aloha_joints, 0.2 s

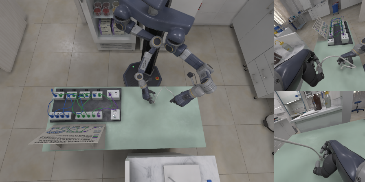R joints -90 73 114 79 -4 -50 -36, 407 271 805, -19 76 -62, 97 24 0, 16, tips 17 25 107, 17 69 108, 6 44 74, -10 40 66, -21 39 60. L joints 76 82 -49 82 101 -99 -16, 441 388 1068, -11 -19 -98, -87 49 0, 3, tips 18 -34 106, 18 -58 108, 7 -45 63, -10 -43 56, -22 -42 51. Torso joints 510. Base. Camera 831 268 1963, -33 -13 -93, -46 89 4
[1.323, 1.434, -0.853, 1.432, 1.762, -1.733, -0.277, 0.03, 0.018, -0.034, 0.106, 0.018, -0.058, 0.108, 0.007, -0.045, 0.063, -0.010, -0.043, 0.056, -0.022, -0.042, 0.051, -1.562, 1.271, 1.995, 1.385, -0.062, -0.873, -0.635, 0.17, 0.017, 0.025, 0.107, 0.017, 0.069, 0.108, 0.006, 0.044, 0.074, -0.010, 0.040, 0.066, -0.021, 0.039, 0.060, 0.510, 0.000, 0.000, 0.000]

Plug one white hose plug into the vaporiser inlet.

[1.323, 1.434, -0.853, 1.431, 1.763, -1.733, -0.277, 0.00, 0.018, -0.041, 0.103, 0.020, -0.050, 0.103, 0.007, -0.044, 0.063, -0.010, -0.043, 0.056, -0.022, -0.042, 0.051, -1.562, 1.271, 1.995, 1.385, -0.062, -0.873, -0.635, 0.17, 0.017, 0.025, 0.107, 0.017, 0.069, 0.108, 0.006, 0.044, 0.074, -0.010, 0.040, 0.066, -0.021, 0.039, 0.059, 0.511, 0.000, 0.000, 0.000]
